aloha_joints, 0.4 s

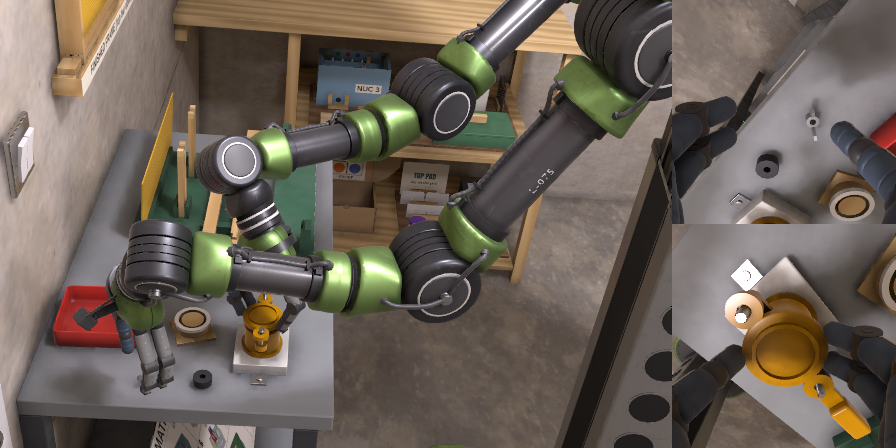R joints -41 45 46 38 -105 73, 496 233 83, 0 0 -100, 90 -44 0, 52, tips 0 -35 145, 12 34 147, -12 34 147. L joints 21 26 78 36 -86 117, 636 368 76, 0 1 -100, 70 -71 0, 65, tips 0 42 146, 12 -40 147, -12 -41 146. Torso joints 714. Base. Camera 301 1189 920, 9 -82 -57, -98 -16 8
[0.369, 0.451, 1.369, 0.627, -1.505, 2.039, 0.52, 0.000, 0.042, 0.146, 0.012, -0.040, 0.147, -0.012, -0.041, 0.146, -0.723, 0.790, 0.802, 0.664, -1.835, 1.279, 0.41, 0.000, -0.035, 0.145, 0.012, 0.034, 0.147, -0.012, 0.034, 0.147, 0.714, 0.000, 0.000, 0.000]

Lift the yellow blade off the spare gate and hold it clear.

[0.348, 0.389, 1.496, 0.592, -1.503, 2.157, 0.52, 0.000, 0.042, 0.146, 0.012, -0.041, 0.147, -0.012, -0.041, 0.147, -0.711, 0.753, 0.955, 0.690, -1.913, 1.370, 0.29, 0.000, -0.018, 0.142, 0.012, 0.020, 0.144, -0.012, 0.021, 0.144, 0.714, 0.000, 0.000, 0.000]
